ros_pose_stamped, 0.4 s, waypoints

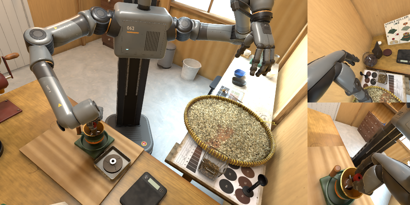R 452 -246 891, 1 0 -100, -98 17 -1, 18, tips 17 29 123, 25 64 125, 6 64 124, -14 43 56. L 524 306 1281, 0 0 -100, -100 0 0, 96, tips 17 13 122, 29 -106 123, 6 -107 125, -18 -107 121. Base. Camera 1018 -179 1557, -71 25 -66, 19 97 16
right_pose: {position: {x: 0.4518, y: -0.2458, z: 0.8915}, orientation: {x: -0.643, y: 0.766, z: -0.002, w: 0.004}}
right_gripper: {position: 0.0183}
right_thumb: {thumb_x: 0.0165, thumb_y: 0.0290, thumb_z: 0.1229}
right_index: {index_x: 0.0250, index_y: 0.0636, index_z: 0.1245}
right_middle: {middle_x: 0.0056, middle_y: 0.0641, middle_z: 0.1245}
right_ring: {ring_x: -0.0136, ring_y: 0.0430, ring_z: 0.0562}
left_pose: {position: {x: 0.5237, y: 0.3060, z: 1.2811}, orientation: {x: 0.707, y: -0.707, z: 0.001, w: 0.001}}
left_gripper: {position: 0.0960}
left_thumb: {thumb_x: 0.0169, thumb_y: 0.0127, thumb_z: 0.1219}
left_index: {index_x: 0.0291, index_y: -0.1060, index_z: 0.1235}
left_middle: {middle_x: 0.0056, middle_y: -0.1069, middle_z: 0.1246}
left_ring: {ring_x: -0.0180, ring_y: -0.1070, ring_z: 0.1210}
base: {forward: 0.0000, left: 0.0000, turn_left: 0.000}

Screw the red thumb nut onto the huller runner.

right_pose: {position: {x: 0.4483, y: -0.2471, z: 0.8913}, orientation: {x: -0.205, y: 0.979, z: 0.001, w: 0.001}}
right_gripper: {position: 0.0033}
right_thumb: {thumb_x: 0.0211, thumb_y: 0.0551, thumb_z: 0.1132}
right_index: {index_x: 0.0240, index_y: 0.0484, index_z: 0.1191}
right_middle: {middle_x: 0.0056, middle_y: 0.0517, middle_z: 0.1195}
right_ring: {ring_x: -0.0135, ring_y: 0.0430, ring_z: 0.0561}
left_pose: {position: {x: 0.5237, y: 0.3056, z: 1.2811}, orientation: {x: 0.707, y: -0.707, z: 0.000, w: 0.000}}
